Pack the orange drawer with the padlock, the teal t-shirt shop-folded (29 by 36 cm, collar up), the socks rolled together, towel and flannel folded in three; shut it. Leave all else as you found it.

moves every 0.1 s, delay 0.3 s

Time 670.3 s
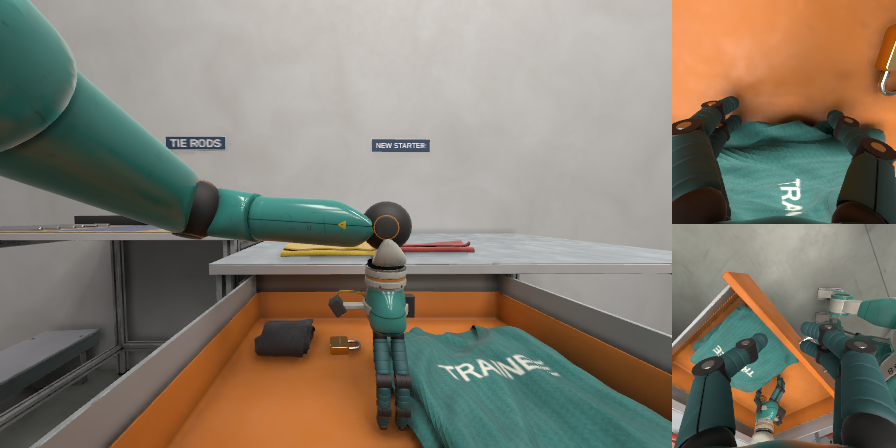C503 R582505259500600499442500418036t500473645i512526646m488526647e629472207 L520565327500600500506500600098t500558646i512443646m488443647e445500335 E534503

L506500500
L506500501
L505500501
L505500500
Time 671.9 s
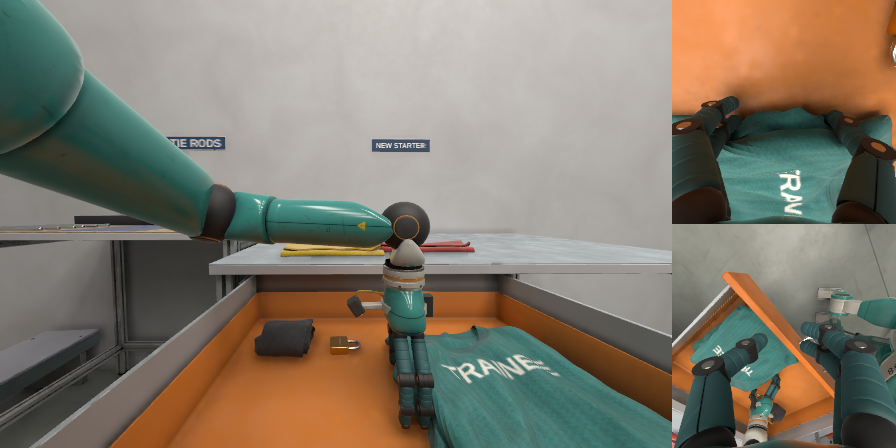C503 R582505259500600499442500418036t500473645i512526646m488526647e629472207 L526565327500600500506500600098t500558646i512443646m488443647e452501335 E534503

R500502500501502500500 L494497499501499500500
R500505499501504500500e502495492 L489495499
R501509499502507500500e503493487 L489491499
R502512499503510501500e502496486 L492486499
R502516498503513501500 L496480500
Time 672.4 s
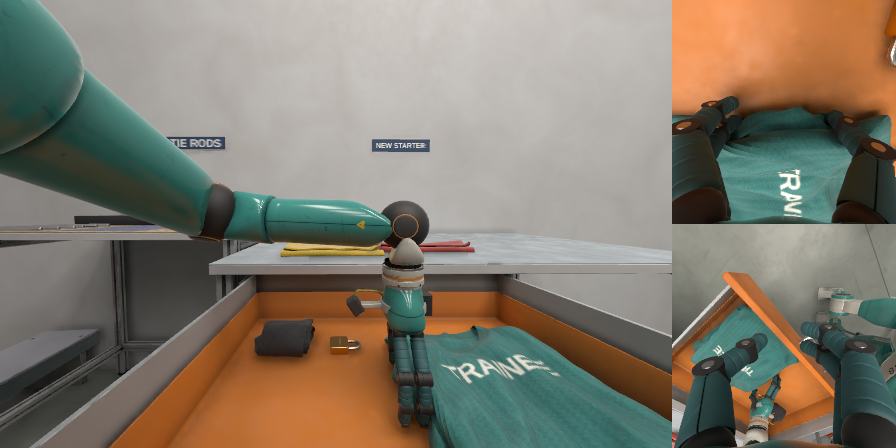C503 R582506259500600500441500420036t500473645i512526646m488526647e629472206 L525565327501600501506499600098t500558646i512443646m488443647e449500335 E534503

R502517498503515501500 L499475501
R502517498503515501500 L501472502e502483504
R502517499503514501500 L501472502500501501500
R501517499502513501500 L502472502500503501500
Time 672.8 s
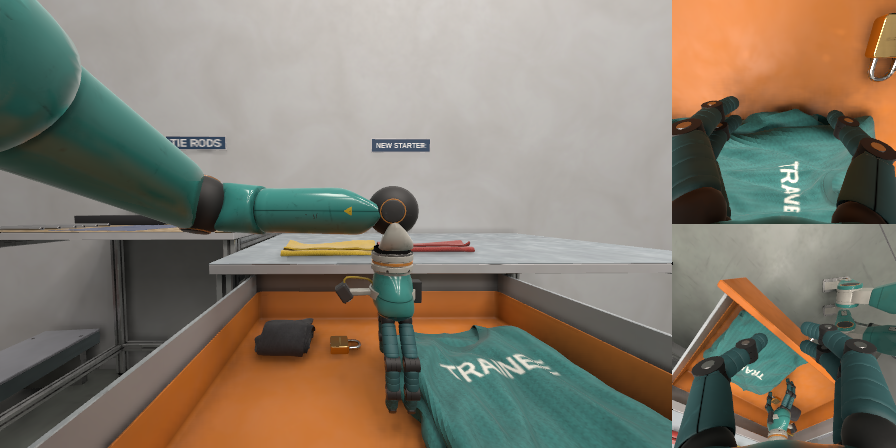C503 R583511258500600504428503431036t500473645i512526646m488526647e630471200 L522557327501600501505499600098t500558646i512443646m488443647e447496337 E534503

R500516499502512501500 L504473503500505500500
R500514498503511501500 L508473505501506500500
R500513498503511502500 L511473506502506500500
R500514499502510502500e501510492 L515472506501506500500
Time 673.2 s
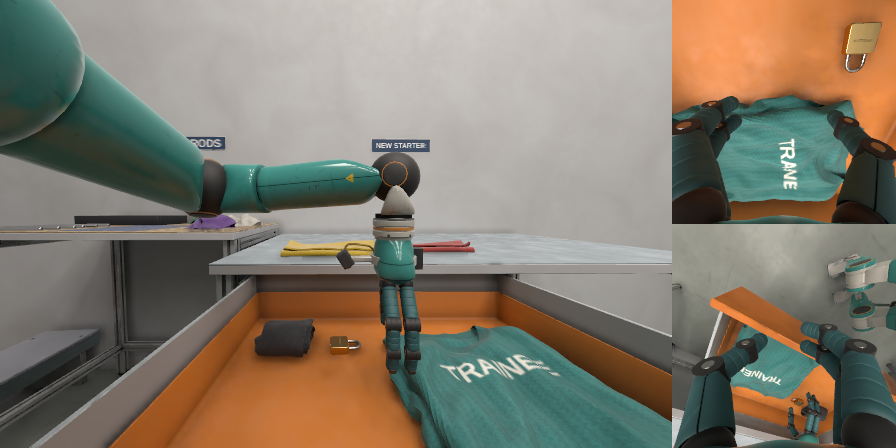C503 R583519258500600508415504447036t500473645i512526646m488526647e630474196 L523545328500600501508499600098t500558646i512443646m488443647e448489338 E534503

R500514499502510502500 L517472508501507500500
R500513499502511501500 L519474508501507500500
R500513499502511501500 L520476509502507500500
R500513499502510502500 L521478509501507500500e519479500
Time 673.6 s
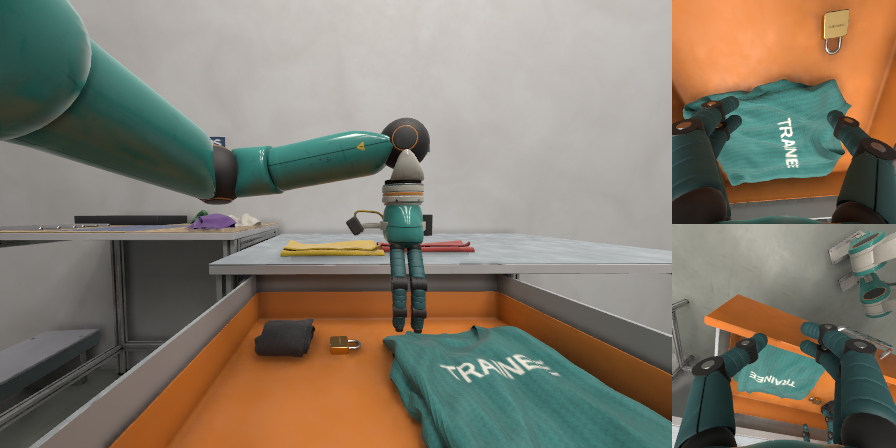C503 R583525257499599512408504462036t500473645i512526646m488526647e630477192 L528532331501600503518497598098t500558646i512443646m488443647e455484339 E534503

R501513499502510501500 L521480509501506499500e519476499
R500513500502508501500 L520481510502507499500
R499513500502506501500 L520484511502509499500
R500513500501505501500 L522485512501509499500
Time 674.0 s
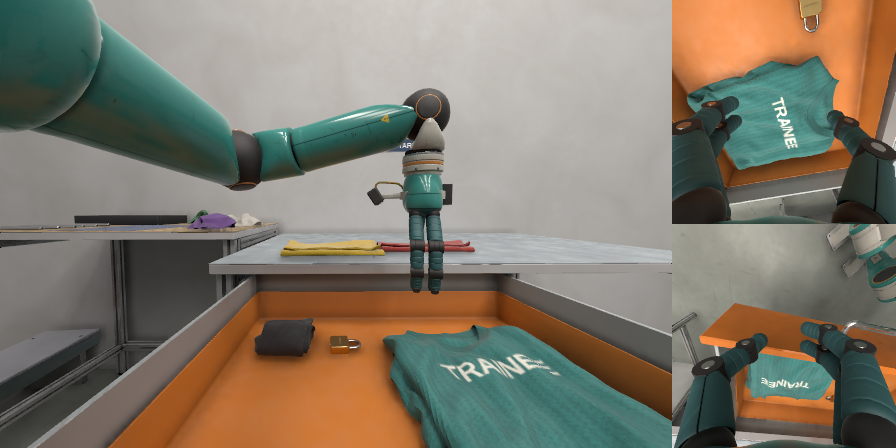C503 R583531257499599515403503477036t500473645i512526646m488526647e630479190 L537522335501600504528496596098t500558646i512443646m488443647e464475339 E534503

R500513501501505501500 L523486512501509499500
R500513502501505501500 L524487513502509499500
R500513502501504501500 L525488514502509499500
R500512502501504501500 L524490514502509499500
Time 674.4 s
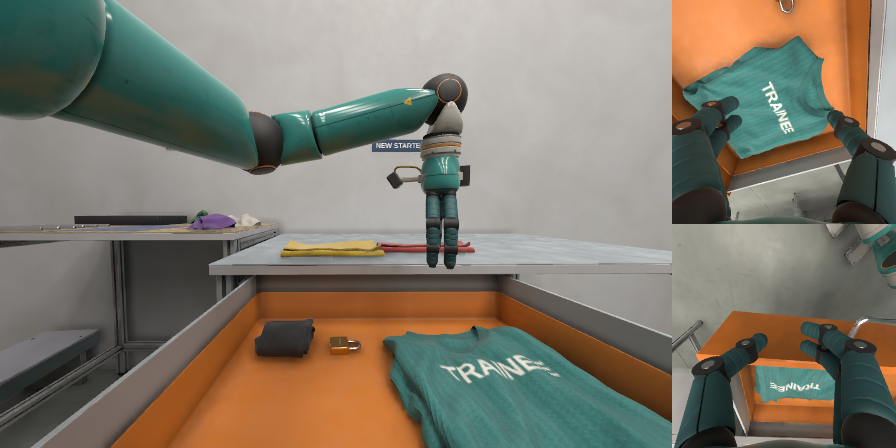C503 R583537257499598518401502487036t500473645i512526646m488526647e630483189 L547515340503600506540494591098t500558646i512443646m488443647e473472337 E534503

R500511502501504501500 L522493513502508499500
R500508502501503501500 L518495510501506499500
R500506501 L513496507501504499500
R500503500500501500500 L506498504501502499500
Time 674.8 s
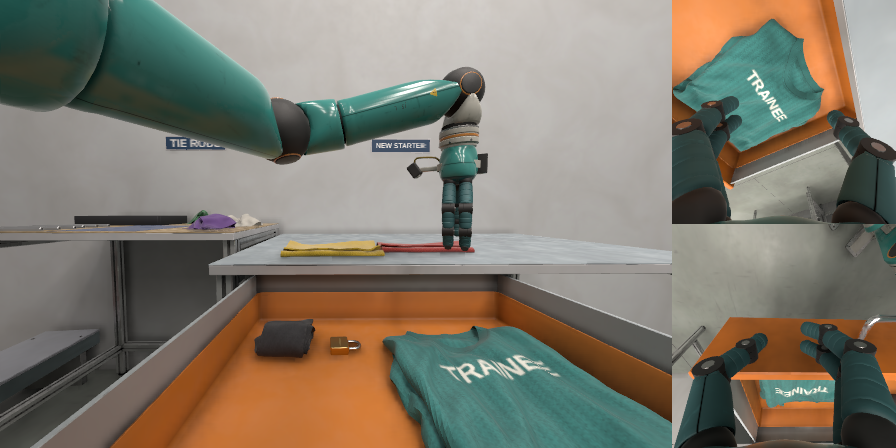C503 R583543258499598519400500494036t500473645i512526646m488526647e630486188 L557510346504600508552491585098t500558646i512443646m488443647e483468334 E534503

hold
hold
L500500500
Lt500495500i500505500m500503500
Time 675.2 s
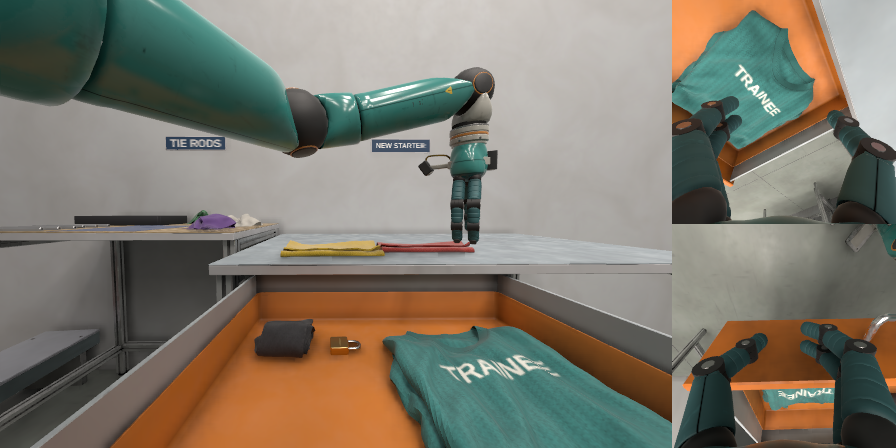C503 R583545258499598520400500496036t500473645i512526646m488526647e629487188 L562509349506599508557490582098t500558646i512443646m488443647e486468332 E534503

R500500502 Lt500487500i500512500m500511500
R500500503 Li500512500
R500500505 Li500512500m500511500
R499500507 Lt500496500i500512500m500511500
R499500508 Lt500497500i500505500m500510500
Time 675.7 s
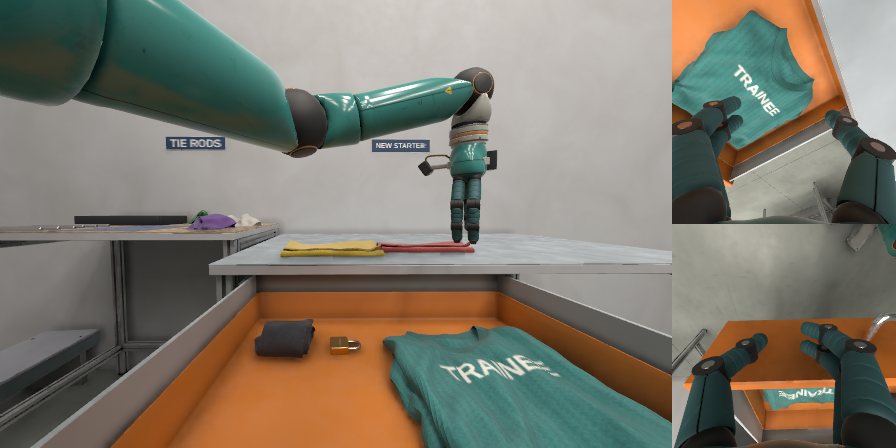C503 R583545259499598520400500496036t500473645i512526646m488526647e629488189 L562509349506599509556489582079t500548646i512452646m488451647e486468332 E534503

R500500508 Lt500495500i500505500m500505500
R500500509 Lt500493500i500503500m500504500
R500500509 Lt500499500i500505500m500504500
R500500508 Lt500490498i500511498m500512498
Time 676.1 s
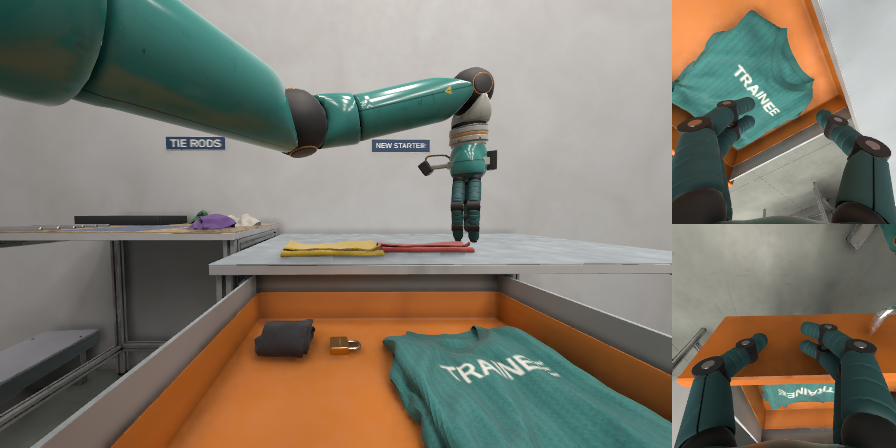C503 R583545262499598520400500496036t500473645i512526646m488526647e629489192 L562509349506599509556489582065t500543646i512461646m488462647e486468332 E534503

R500500510 Lt500497500i500502500m500502500
R500500511 Lt500486498i500508499m500508499
R500500512 Lt500501501i500495501m500495501
R499500511
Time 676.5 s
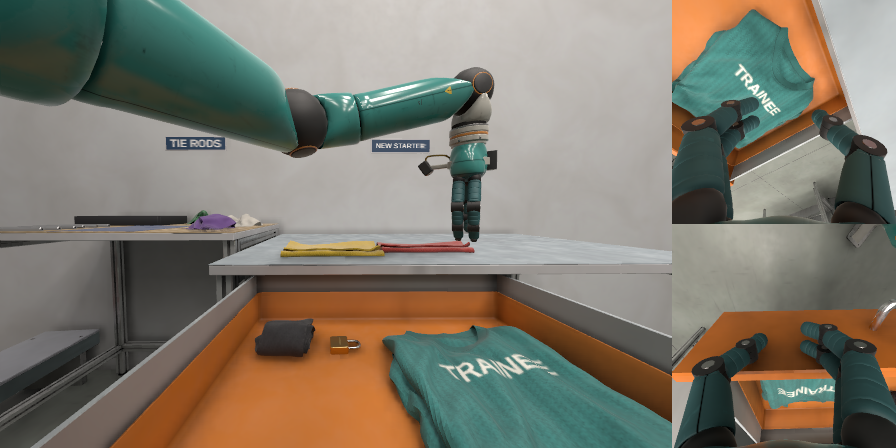C503 R583545265499598519400500496036t500473645i512526646m488526646e629490195 L562509349506599509556489582051t500537645i512469646m488469646e486468332 E534503

R500500511 Lt500506501
R500500511 Lm500497500
R500500511
R500499511
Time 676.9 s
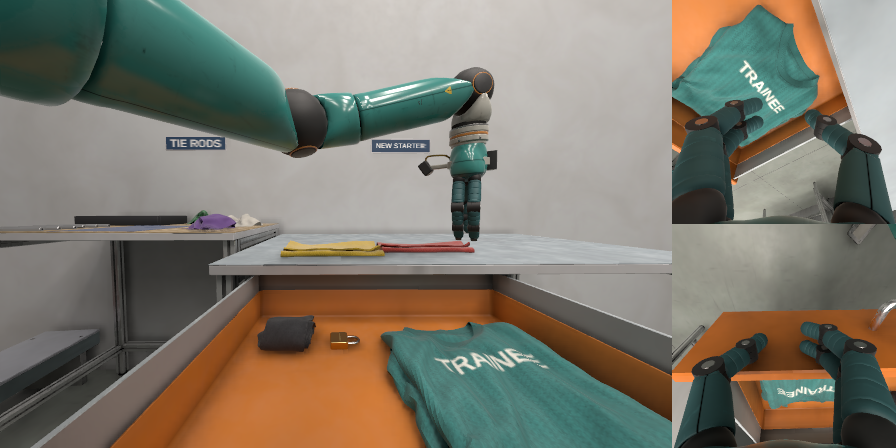C503 R583545269499598519400500496036t500473645i512526646m488525646e628492199 L562509349506599509556489582052t500535646i512466646m488466647e486468332 E534503

R500499510
R499500510
R499500511
R500500511
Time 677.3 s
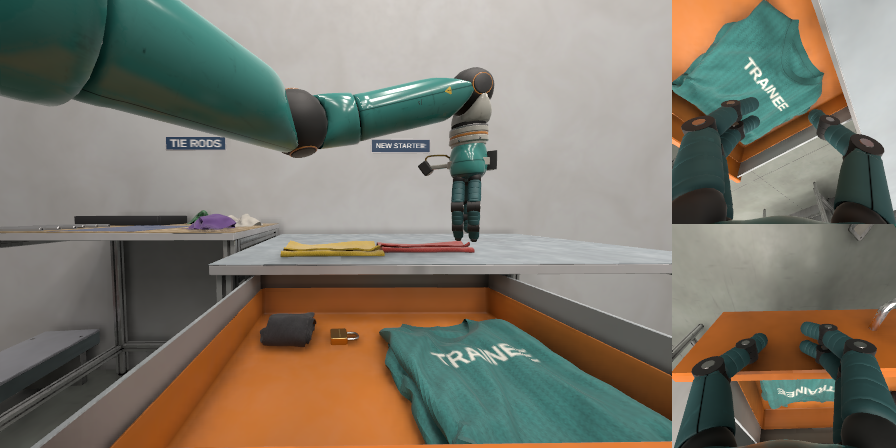C503 R583545273499598519400500496036t500473645i512526646m488525646e628493202 L562509349506599509556489582055t500537646i512465647m488464647e486468332 E534503

R500500511m500502500
R499499511
R499499511m500502501
R499499511
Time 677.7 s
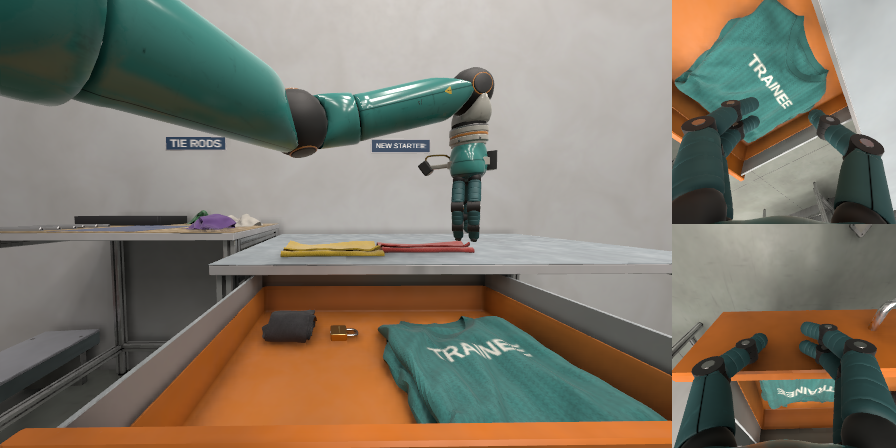C503 R583545276499598519400500496036t500473645i512526646m488525646e627494206 L562509349506599509556489582055t500537646i512465647m488464647e486468332 E534503

R499499511m500503501
R500500511
R499500511
R499500510
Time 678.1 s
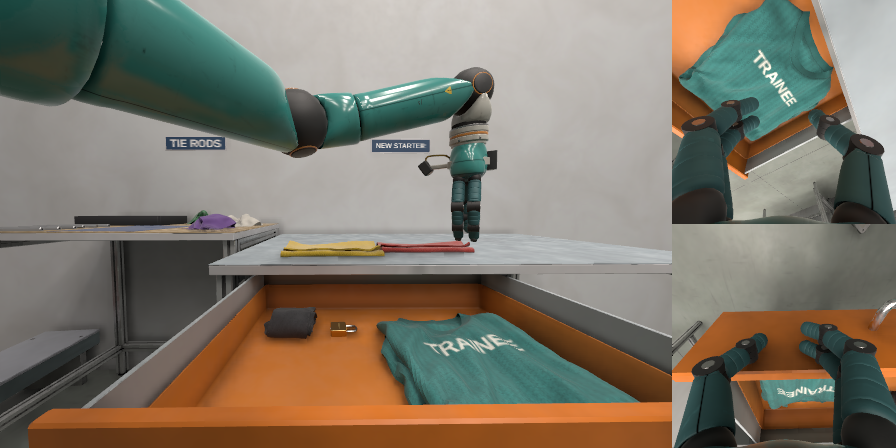C503 R583545280499598519400500496036t500473645i512526646m488525646e626494209 L562509349506599509556489582055t500537646i512465647m488464647e486468332 E534503

R499500510
R499500510m500504501
R499499510
R499499508
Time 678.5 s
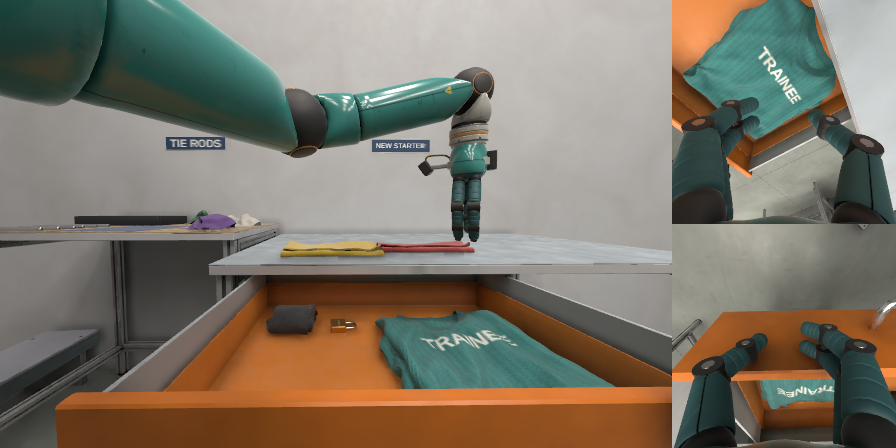C503 R583545284499598519400500496036t500473645i512526646m488525646e625495212 L562509349506599509556489582055t500537646i512465647m488464647e486468332 E534503

R499500506
hold
hold
hold
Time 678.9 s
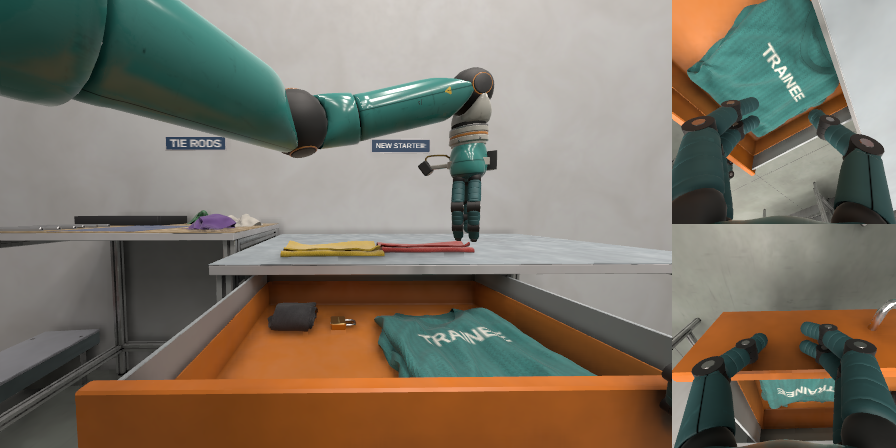C503 R583545287499598519400500496036t500473645i512526646m488525647e624495215 L562509349506599509556489582055t500537646i512465647m488464647e486468332 E534503

R500494499t500491500i500509500m500514500
R500487495t500490500m500517500
R501479494500499499500i500508500m500515499
R502473494499496499500m500503500
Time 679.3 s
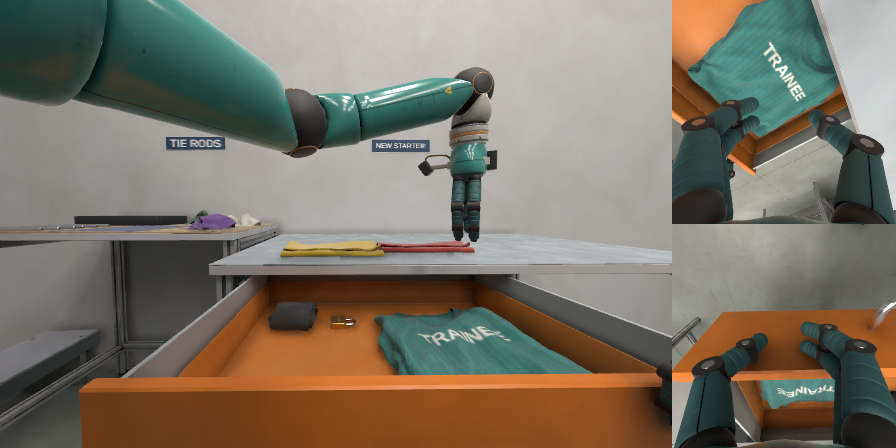C503 R583544287499598520400500496040t500471645i512528646m488529647e624495214 L562509349506599509556490582055t500537646i512465647m488464647e486468332 E534503

R503467497498492498500m500497500
R505464500497488497500m500495500
R506466503497487497500m500496500
R506471505497487497500
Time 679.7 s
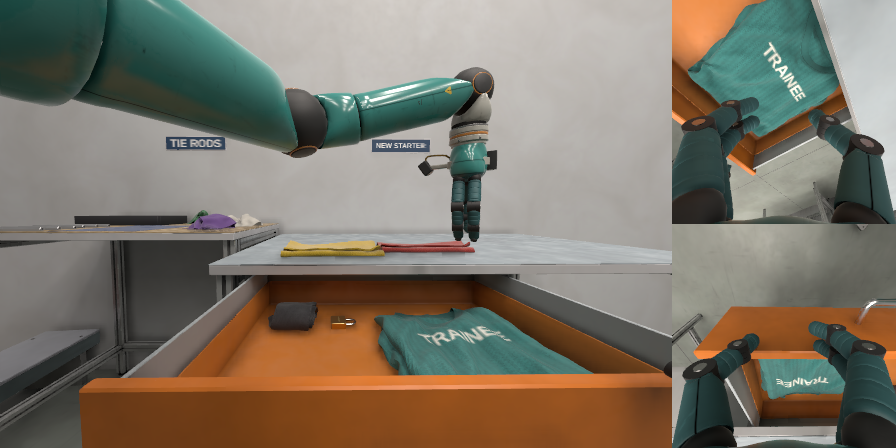C503 R583532285500598519401502490057t500463645i512535646m488540647e626489214 L562509349506599509556489582055t500537646i512465647m488464647e486468332 E534503

R507476509497486497500
R507479515498486497500
R508482521498486497500
R508484525498486497500e491482522
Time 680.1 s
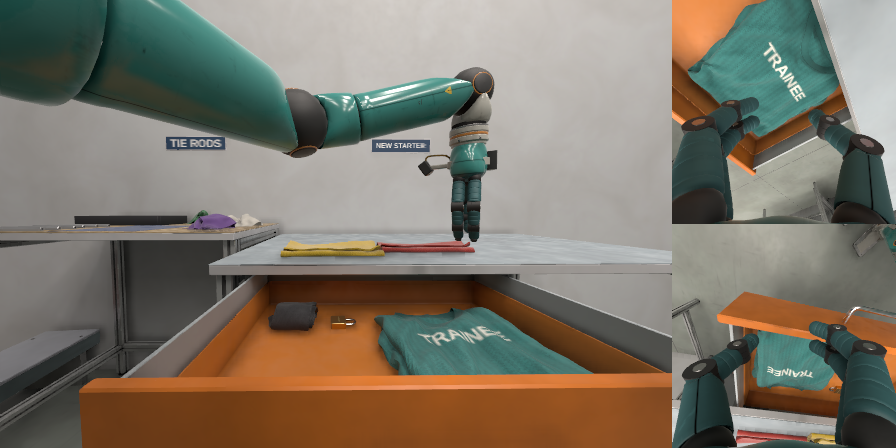C503 R586519287501599514405505469056t500463645i512535646m488536647e625481219 L562509349506599509556489582055t500537646i512465647m488464647e486468332 E534503

R508487528498486497500e490478522
R508489529498486497500e489484521
R507493529499486497500
R507496529499486497500
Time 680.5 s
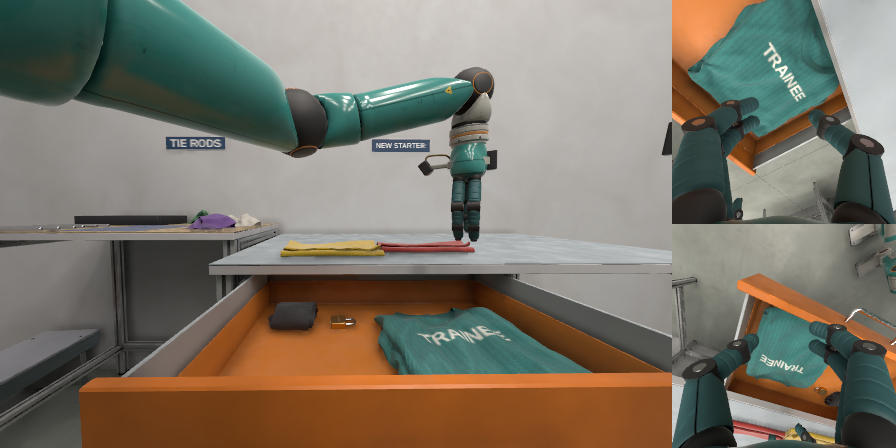C503 R590512298502599511414507450056t500463645i512535646m488536647e622474228 L562509349506599509556490582055t500537646i512465647m488464647e486467332 E534503

R508497530499486497500
R507497531500487498500
R506498531500487498500
R505499529500488497500
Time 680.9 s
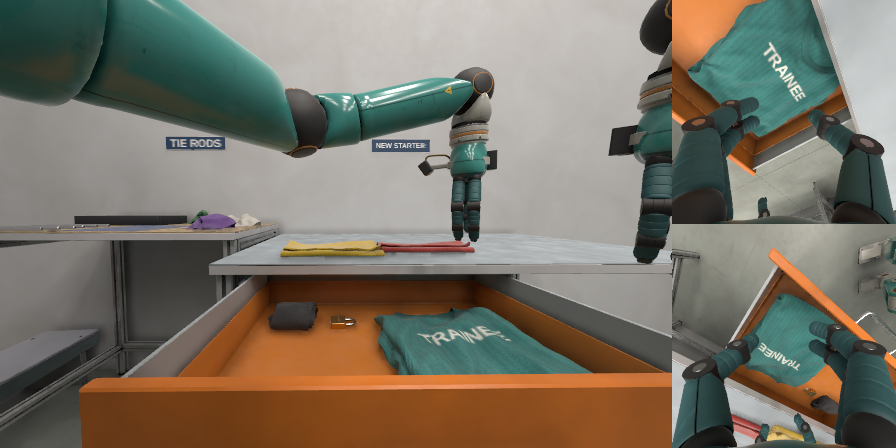C503 R594510310504600508427509432056t500463645i512535646m488536647e615471238 L562509349506599509556489582055t500537646i512465647m488464647e486468332 E534503

R504500524500491498500
R503500517500494499500
R501500508501497499500
R500500502501499499500
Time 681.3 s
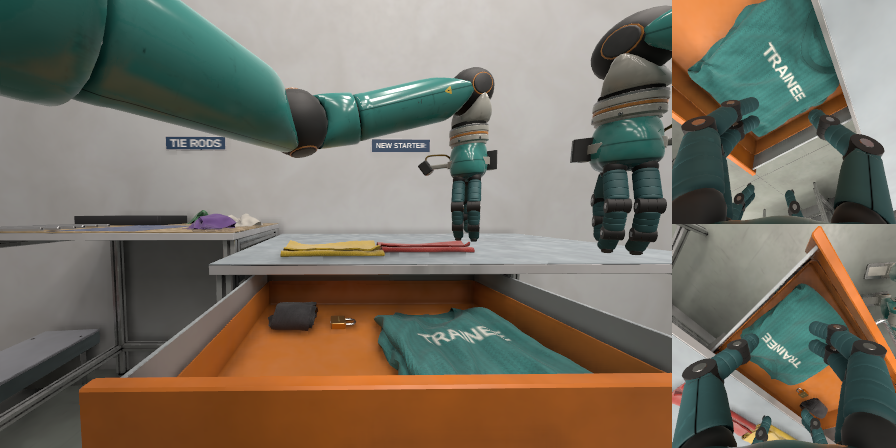C503 R596509323505600508440509420056t500463645i512535646m488536647e607469247 L562509349506599509556489582055t500537646i512465647m488464647e486467332 E534503

hold
hold
B500500501
B502499507
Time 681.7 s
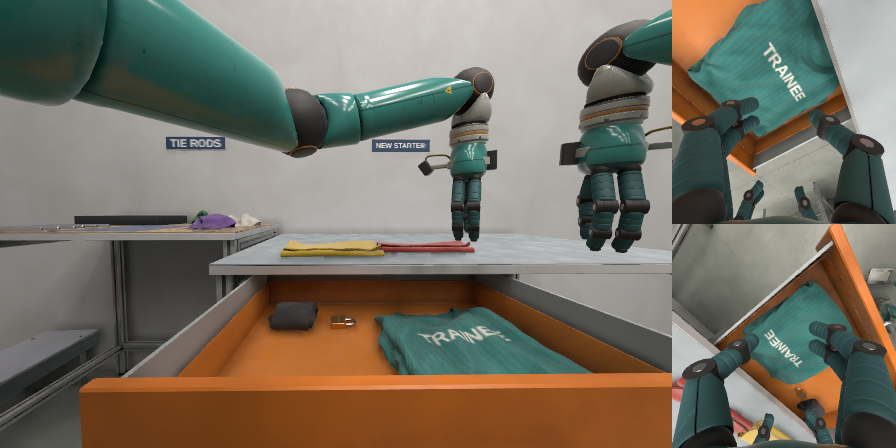C503 R597509325506599509443510419056t500463645i512535646m488536647e606469249 L562509349506599509556489582055t500537646i512465647m488464647e486468332 E534503

B506498519
B510496532
B514495545
B517495555
B520494563
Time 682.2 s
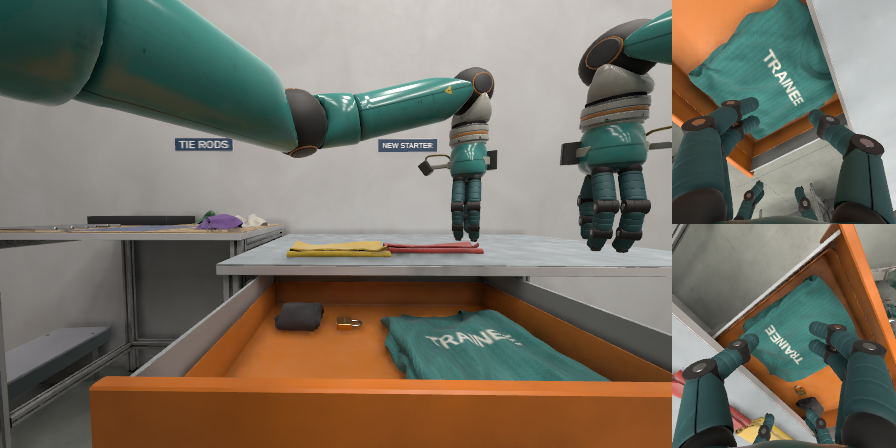C503 R597509325506599509443510419056t500463645i512535646m488536647e606469249 L562509349506599509556489582055t500537646i512465647m488464647e486468332 E534503

B522494569
B523493573
B523493574
B522494572
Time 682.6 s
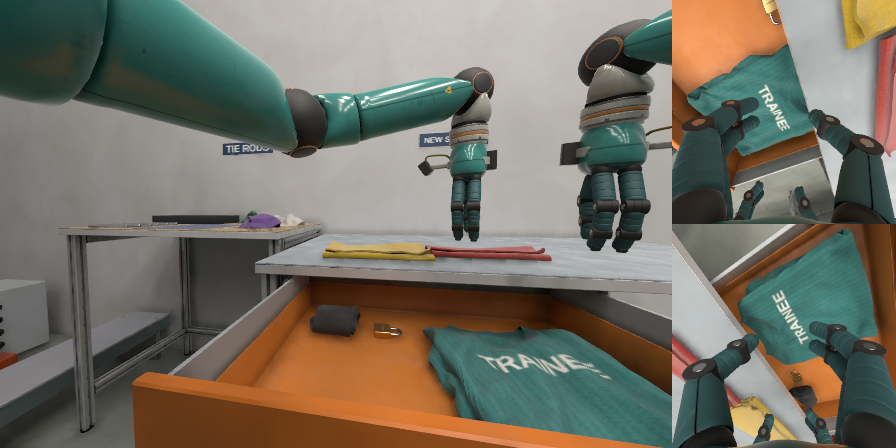C503 R597509325506599509443510419056t500463645i512535646m488536647e606469249 L562509349506599509556489582055t500537646i512465647m488464647e486468332 E534503

B521494568
B519494562
B516495553
B513496542
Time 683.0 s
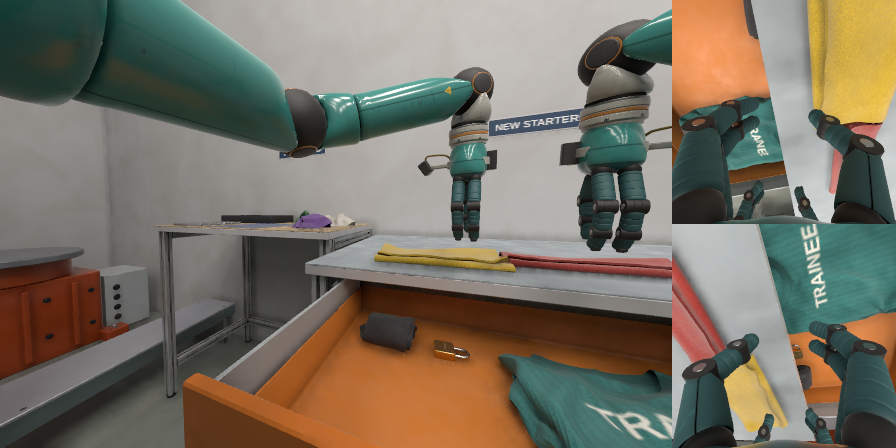C503 R597509325506599508443510419056t500463645i512535646m488536647e606468249 L562509349506599509556489582055t500537646i512465647m488464647e486468332 E534503

B509497529
B505498516
hold
hold
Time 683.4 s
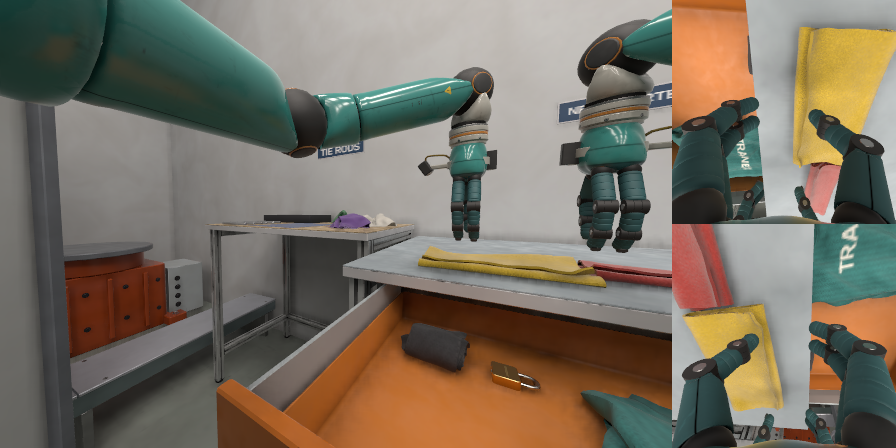C503 R597509325506599508443510419056t500463645i512535646m488536647e606468248 L562509349506599508556490582055t500537646i512465647m488464647e486467332 E534503

hold
hold
hold
E493500
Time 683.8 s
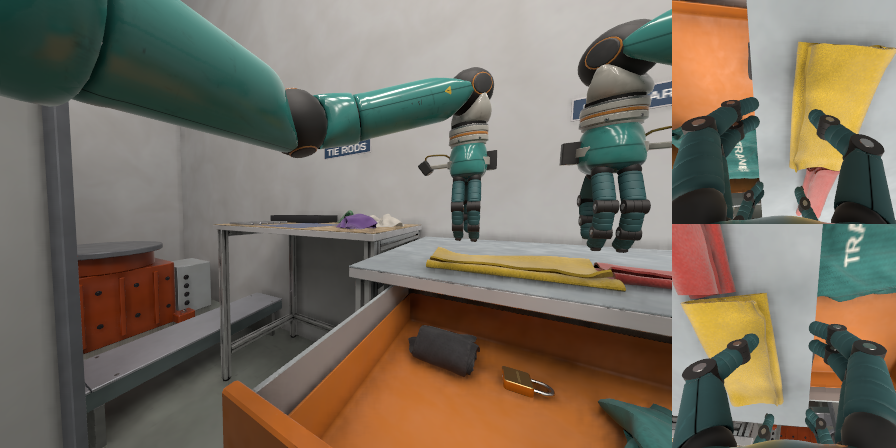C503 R597509325506599509443510419056t500463645i512535646m488536647e606469249 L562509349506599509556489582055t500537646i512465647m488464647e486468332 E534503

E470500
E438500
E409500
E394500
E399500
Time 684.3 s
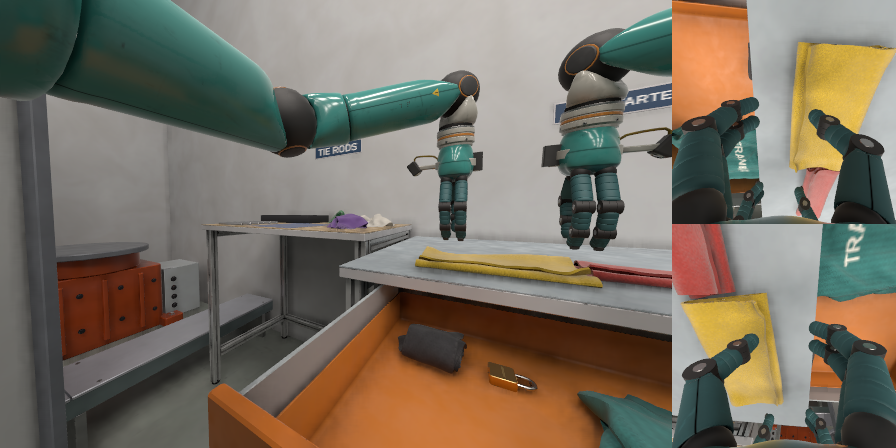C503 R579509339504599509456510411056t500463645i512535646m488536647e601469265 L541509357505599509543489590055t500537646i512465647m488464647e469468329 E525503

E424500
hold
hold
hold
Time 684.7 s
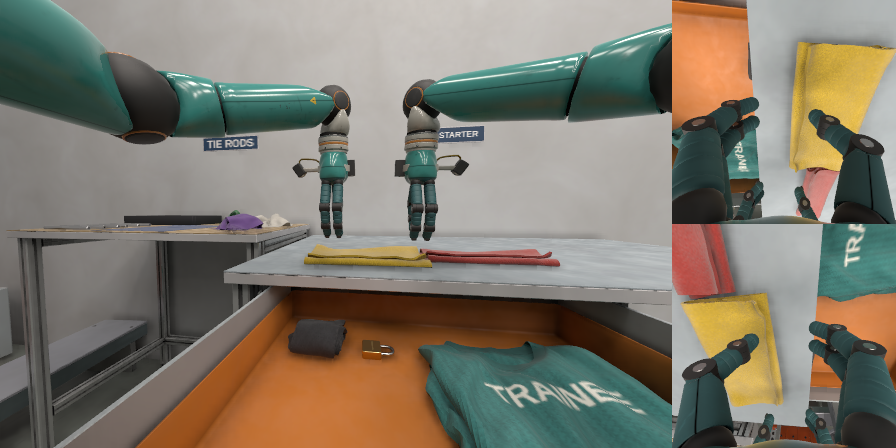C503 R531509360500599510492510401056t500463645i512535646m488536647e578469299 L489509363501599510507489599055t500537646i512465647m488464647e432468310 E504503

hold
hold
hold
hold
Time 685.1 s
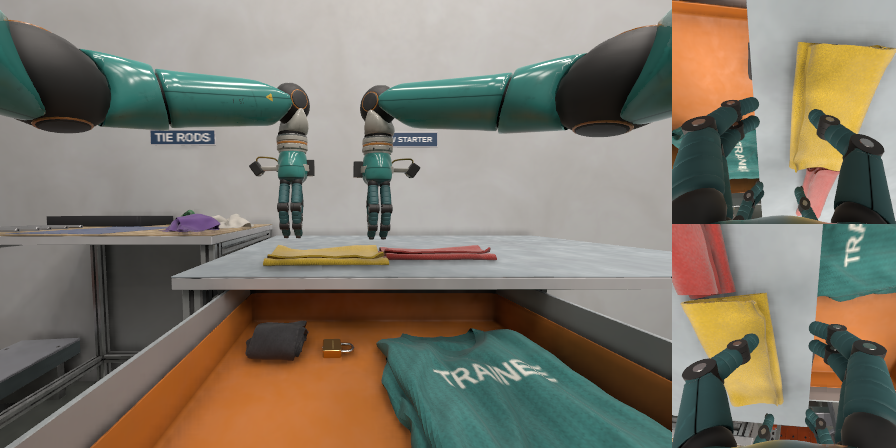C503 R522509362500599510498510401056t500463645i512535646m488536647e573469304 L480509362500599511500489599055t500537646i512465647m488464647e426468305 E500503

R499501502t500502500i500499500m500498500 L499501502t500498500i500502500m500502500
R497502505t500509499i500494499m500493499 L497503504t500493499i500505499m500506499
R496504509499499500500t500504500i500497500m500497500 L496505507499499500500t500496500i500503500m500503500
R495506511499498500500t500510499i500491499m500492499 L495506509t500501500i500500501m500501500
R494508511499498500500t500497501i500502501m500502501 L495507510499499500500t500503500i500498500m500498500
R494509511499499500500 L495509510498499500500i500499500
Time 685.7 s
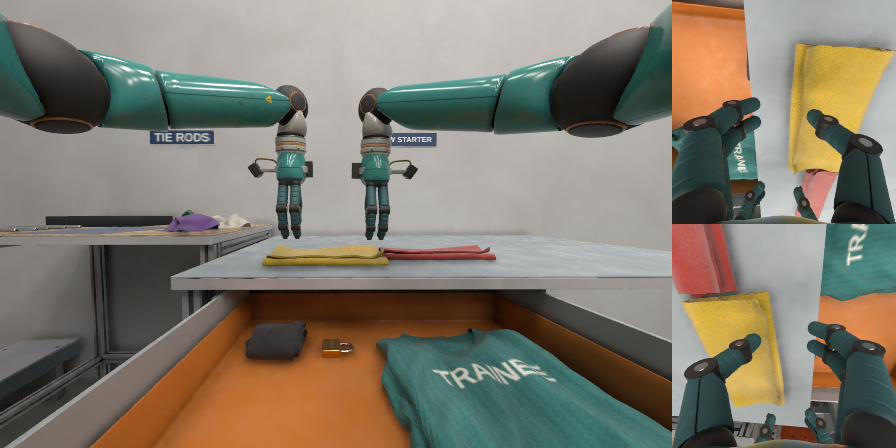C503 R521510364500600510499510400046t500469645i512532646m488532646e570469305 L479510363500600510500490600047t500532645i512468646m488468646e427468305 E500503

R496509511499499500500 L495510509m500499500
R497510510499498500500t500497500i500502500m500502500 L496510508499499500500
R497511509 L497511508499498500500
R498511508499499500500 L498511507
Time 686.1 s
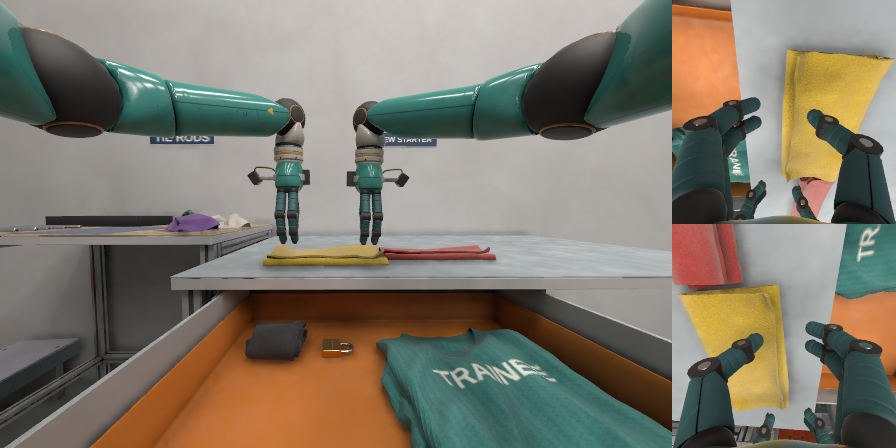C503 R519514369499600507502507400050t500466646i512533647m488533647e563469305 L476514368500600507498493600052t500535645i512466646m488466647e430469306 E500503

R499511507 L499512506499499500500
R499512506 L500512506
R500513505500500499500 L501513505
R500513504 L500512504500500500500
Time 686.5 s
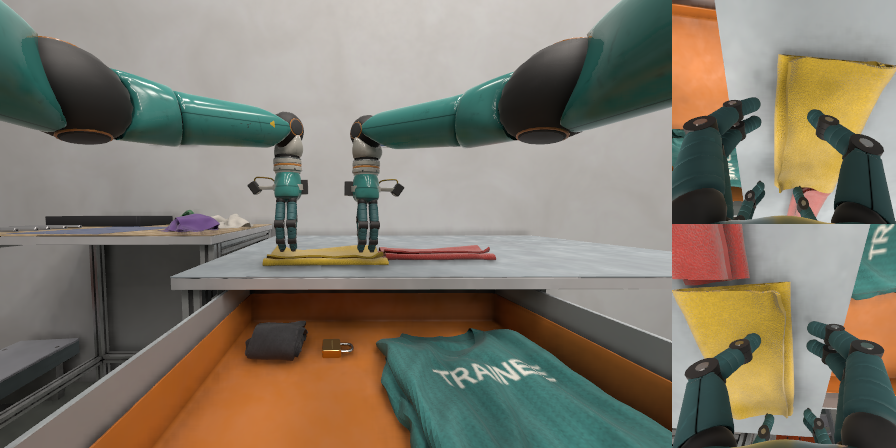C503 R518518372499600506503506400051t500465645i512533647m488534647e556470306 L476519371500600506496494600052t500535645i512466646m488466647e433471306 E500503

R500510503500500500500 L500510503
R499507502 L500506502
L500503501
R500501500
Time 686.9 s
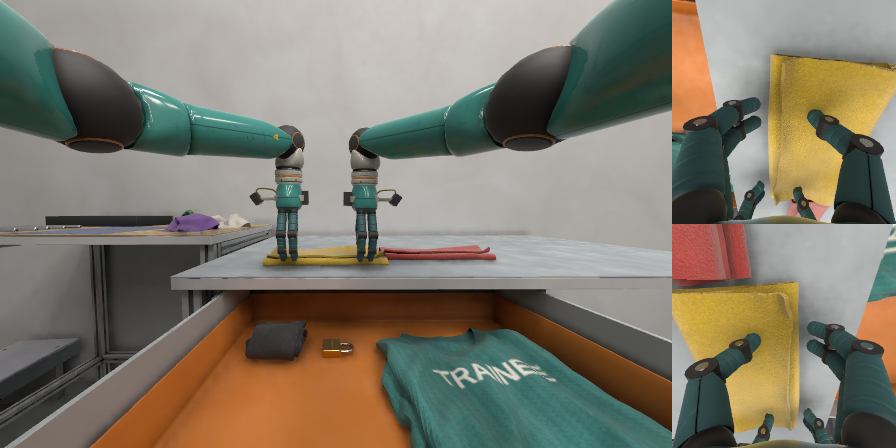C503 R518524374500600505503505400051t500465645i512533647m488534647e553472305 L476524372500600505496495600052t500535645i512466646m488466647e435473307 E500503

hold
hold
hold
R500501500 L500501500
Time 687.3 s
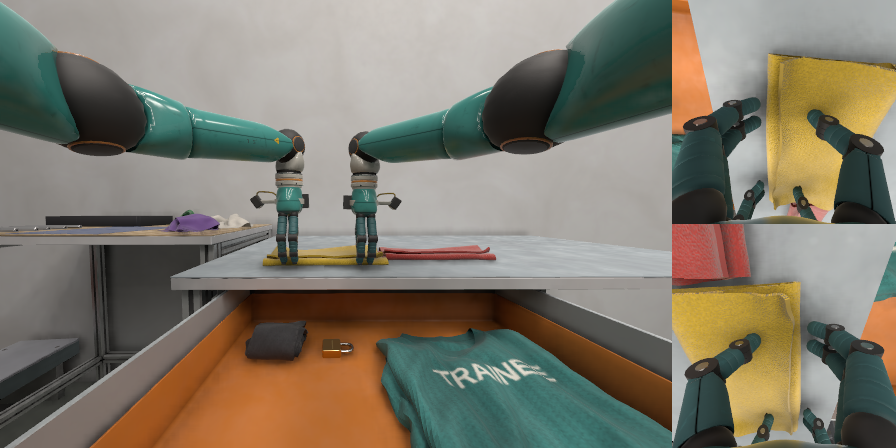C503 R518525374500600506503506400051t500465645i512533647m488534647e553473306 L476524373500600505496495600052t500535645i512466646m488466647e435473307 E500503

R500502500 L500503500
R500503500 L500504500
R500504500 L500503500
R500504500 L500503500
R500503500 L500503500
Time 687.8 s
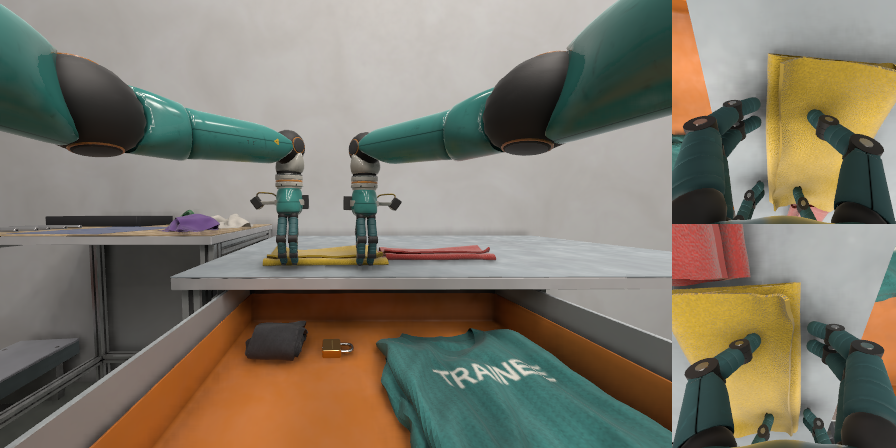C503 R518525374500600506503506400051t500465645i512533647m488534647e553473306 L476525373500600506496494600052t500535645i512466646m488466647e435474307 E500503

R500503500
R500503500499500500500 L500502501
R500503500 L500503501
R500503500t500499501 Lt500500501
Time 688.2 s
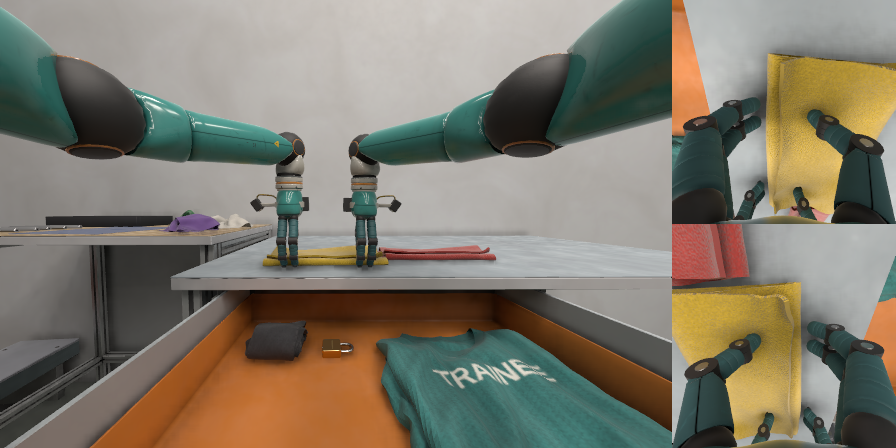C503 R518526374500600506503506400051t500466645i512533647m488534647e553474306 L476526373500600506496494600052t500535645i512466646m488466647e435474307 E500503

R500504500
L500503500
hold
hold
hold
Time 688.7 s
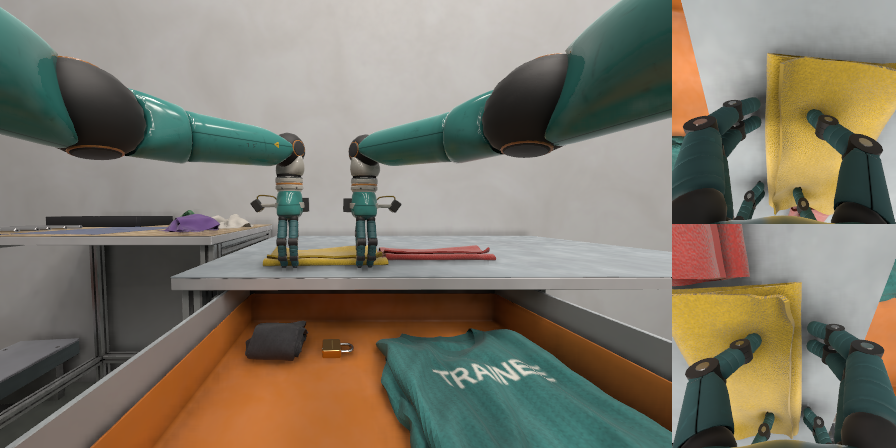C503 R518526375500600506503506400051t500466645i512533647m488534647e553474306 L476526373500600506496494600051t500535646i512466646m488466647e435475307 E500503

Rt500504501i500496500m500495500 Lt500496500i500504500m500504500
Rt500505500i500495500m500494500 Lt500495500i500505500m500505500
Rt500505500i500495500 Lt500495500m500505500
Rt500506500i500495500m500494500 Lt500494500i500505500m500505500
Ri500495500m500494500 Li500505500m500505500
Rt500501500i500495500m500494500 Lt500494500i500505500m500505500
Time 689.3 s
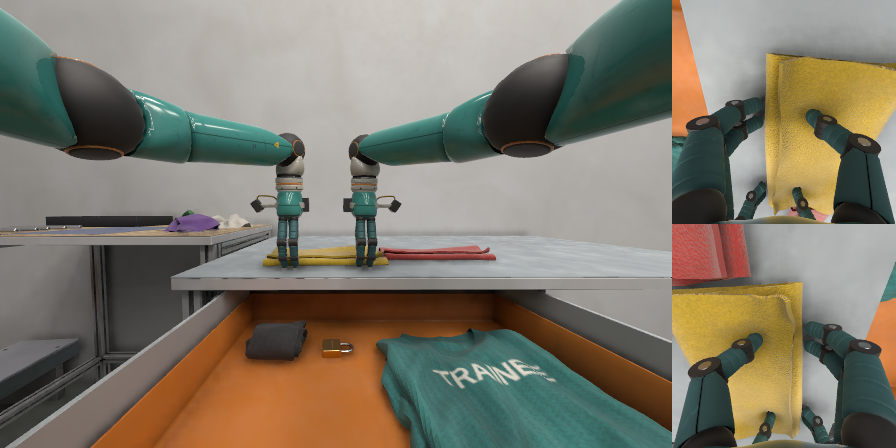C503 R518526375500600506503506400044t500468646i512530647m488529647e553474306 L476526373500600506496494600045t500532646i512470647m488470647e435475307 E500503

Ri500495500m500494500 Lt500494500i500505500m500505500
Ri500495500m500494500 Lt500494500i500505500m500505500
Ri500495500m500494500 Lt500494500i500505500m500505500
Ri500495500m500494500 Lt500494500i500505500m500505500
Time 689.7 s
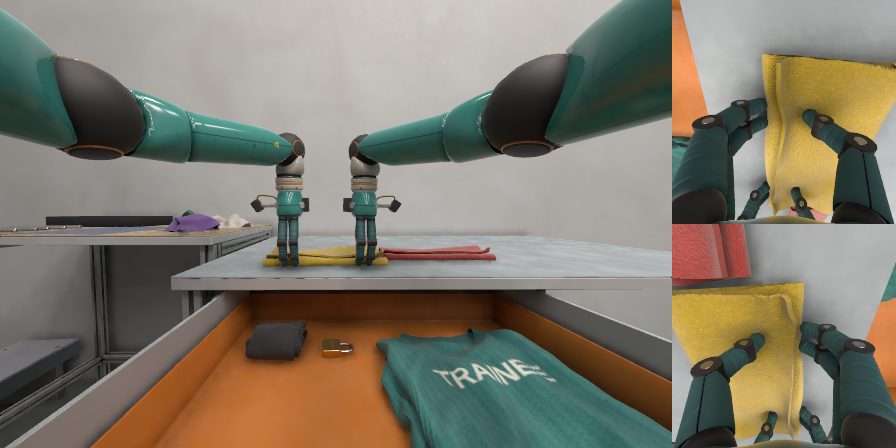C503 R518526375500600506503506400037t500469646i512524647m488523647e553474306 L476526373500600506496494600036t500528646i512476647m488476647e435475307 E500503

Ri500495500m500494500 Lt500494500i500505500m500505500
Ri500495500m500493499 Lt500499499i500505500m500505500
Ri500494500m500493499 Li500505500m500505500
Ri500494500m500494500 Li500505500m500505500
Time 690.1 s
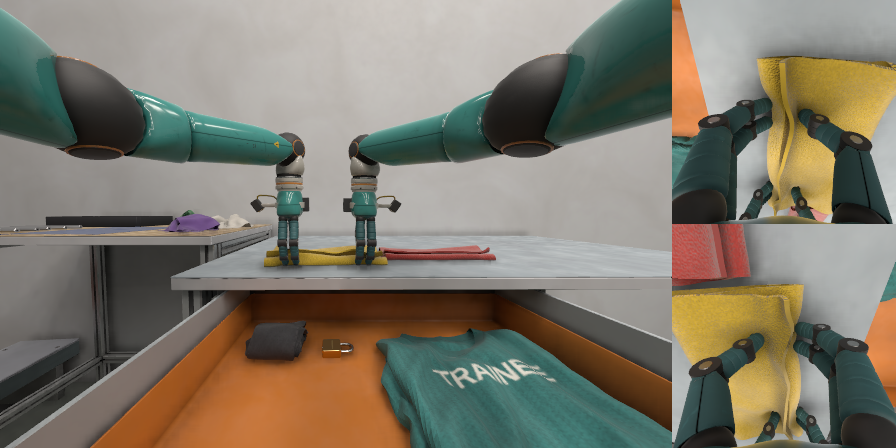C503 R518526375500600506503506400031t500469646i512518647m488516647e553474306 L476526373500600507496493600025t500523646i512481647m488482647e435474307 E500503

Ri500494500m500494500 Li500506500m500505500
Ri500494500m500494500 L499504500t500501501i500506500m500505500
Ri500494500m500493499 Li500506500m500506500
Ri500494500m500493499 Li500506500m500506500
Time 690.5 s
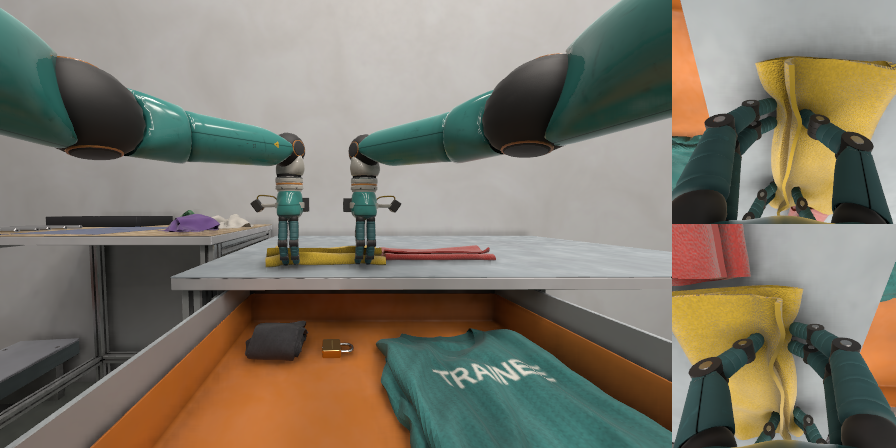C503 R518526375500600506503506400025t500469646i512512647m488510647e553474306 L476526373500600506496494600021t500524645i512486647m488486647e435475307 E500503

Ri500494500m500494500 Lt500501500i500506499m500506499
Ri500494500m500495500 Li500507499m500507499
Rt500502500i500498499m500498499 Li500507499m500506499
Rt500513497i500491495m500491495 Li500506499m500506499
